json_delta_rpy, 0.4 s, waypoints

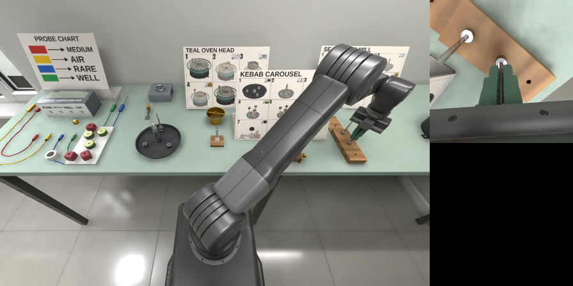R 424 -592 931, 0 0 -100, -70 -71 0, 5. Base. Head 0 50. Camera -92 -3 1506, 64 0 -77, 0 -100 0

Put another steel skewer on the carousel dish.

{"arm": {"position": {"x": -35.9, "y": 85.3, "z": 105.5}, "rotation": {"roll": 0.0, "pitch": -0.1, "yaw": 0.0}, "grip": 0.00}, "base": {"forward": 0.0, "left": 0.1, "turn_left": 0.0}}
